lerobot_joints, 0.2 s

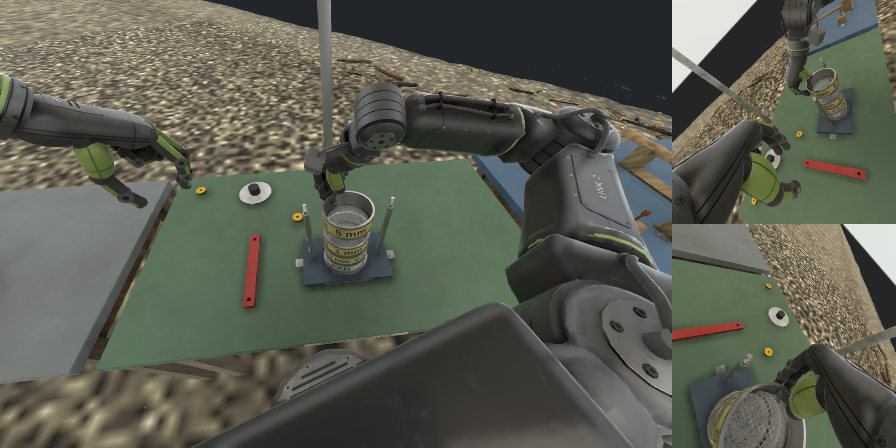R joints 91 54 -79 127 73 -80 54, 416 -151 936, -10 -3 -99, 93 34 -11, 0, tips 15 38 122, 23 51 124, 5 50 124, -10 43 56, -22 42 51. L joints 95 49 -64 109 105 -80 -1, 420 120 1059, 0 0 -100, -41 91 0, 46, tips 15 -16 124, 24 -77 125, 7 -77 125, -10 -41 66, -22 -39 59. Torso joints 329. Base. Head -22 52. Camera 92 -29 1290, 57 -23 -79, -38 -93 0
{"right_j1.pos": 90.7, "right_j2.pos": 54.4, "right_j3.pos": -78.9, "right_j4.pos": 127.4, "right_j5.pos": 72.7, "right_j6.pos": -80.3, "right_j7.pos": 53.8, "right_grip.pos": 0, "right_thumb_x.pos": 14.9, "right_thumb_y.pos": 38.5, "right_thumb_z.pos": 122.4, "right_index_x.pos": 23.2, "right_index_y.pos": 50.6, "right_index_z.pos": 124.1, "right_middle_x.pos": 5.4, "right_middle_y.pos": 49.9, "right_middle_z.pos": 123.5, "right_ring_x.pos": -10.3, "right_ring_y.pos": 42.9, "right_ring_z.pos": 56.3, "right_little_x.pos": -21.9, "right_little_y.pos": 41.6, "right_little_z.pos": 51.3, "left_j1.pos": 95.4, "left_j2.pos": 48.9, "left_j3.pos": -63.6, "left_j4.pos": 109.3, "left_j5.pos": 104.9, "left_j6.pos": -80.2, "left_j7.pos": -0.9, "left_grip.pos": 48, "left_thumb_x.pos": 15.0, "left_thumb_y.pos": -16.0, "left_thumb_z.pos": 124.5, "left_index_x.pos": 24.3, "left_index_y.pos": -76.7, "left_index_z.pos": 125.3, "left_middle_x.pos": 6.5, "left_middle_y.pos": -77.3, "left_middle_z.pos": 124.9, "left_ring_x.pos": -10.1, "left_ring_y.pos": -40.8, "left_ring_z.pos": 65.9, "left_little_x.pos": -21.5, "left_little_y.pos": -39.4, "left_little_z.pos": 59.3, "t1.pos": 328.9, "forward.pos": 0.0, "left.pos": 0.0, "turn_left.pos": 0.0, "pan.pos": -22.2, "tilt.pos": 52.0}

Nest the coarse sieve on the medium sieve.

{"right_j1.pos": 89.4, "right_j2.pos": 54.8, "right_j3.pos": -79.7, "right_j4.pos": 129.0, "right_j5.pos": 68.9, "right_j6.pos": -79.2, "right_j7.pos": 54.9, "right_grip.pos": 0, "right_thumb_x.pos": 18.3, "right_thumb_y.pos": 72.5, "right_thumb_z.pos": 102.6, "right_index_x.pos": 19.2, "right_index_y.pos": 34.6, "right_index_z.pos": 116.1, "right_middle_x.pos": 4.6, "right_middle_y.pos": 32.1, "right_middle_z.pos": 111.3, "right_ring_x.pos": -10.7, "right_ring_y.pos": 42.4, "right_ring_z.pos": 55.7, "right_little_x.pos": -21.3, "right_little_y.pos": 41.1, "right_little_z.pos": 51.7, "left_j1.pos": 95.4, "left_j2.pos": 48.9, "left_j3.pos": -63.6, "left_j4.pos": 109.3, "left_j5.pos": 104.9, "left_j6.pos": -80.2, "left_j7.pos": -0.9, "left_grip.pos": 48, "left_thumb_x.pos": 14.8, "left_thumb_y.pos": -16.9, "left_thumb_z.pos": 124.4, "left_index_x.pos": 24.2, "left_index_y.pos": -76.7, "left_index_z.pos": 125.2, "left_middle_x.pos": 6.4, "left_middle_y.pos": -77.0, "left_middle_z.pos": 124.9, "left_ring_x.pos": -10.1, "left_ring_y.pos": -40.8, "left_ring_z.pos": 66.0, "left_little_x.pos": -21.1, "left_little_y.pos": -39.5, "left_little_z.pos": 59.0, "t1.pos": 329.0, "forward.pos": -0.1, "left.pos": -0.2, "turn_left.pos": 0.0, "pan.pos": -22.0, "tilt.pos": 52.0}
